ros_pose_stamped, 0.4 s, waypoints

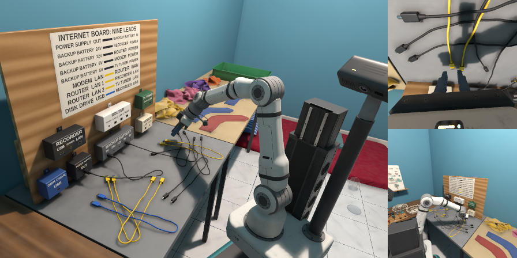R 126 -554 824, 40 -37 -84, 68 73 1, 24. Base. Camera 833 341 1457, -61 -64 -47, -76 64 10
pose: {position: {x: 0.1256, y: -0.5543, z: 0.8236}, orientation: {x: 0.350, y: 0.893, z: -0.101, w: 0.265}}
gripper: {position: 0.0238}
base: {forward: 0.0000, left: 0.0000, turn_left: 0.000}

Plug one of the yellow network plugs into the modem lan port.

pose: {position: {x: 0.1432, y: -0.5706, z: 0.7751}, orientation: {x: 0.335, y: 0.899, z: -0.100, w: 0.264}}
